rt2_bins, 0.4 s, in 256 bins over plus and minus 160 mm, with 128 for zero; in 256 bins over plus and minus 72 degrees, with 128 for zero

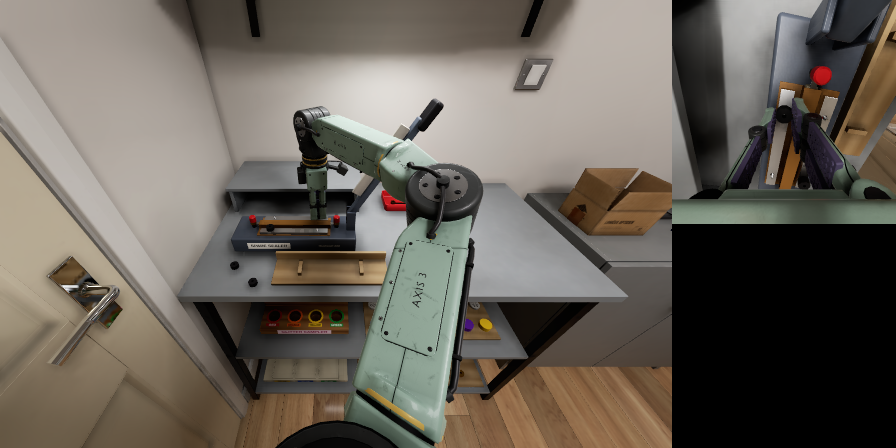R 830 59 92, 0 0 -100, -99 -17 0, 20. Base. Head 0 38. Camera 242 1 509, 78 1 -62, 1 -100 0

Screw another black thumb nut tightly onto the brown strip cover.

0 128 128 129 128 128 128 190 128 128 128 128 128
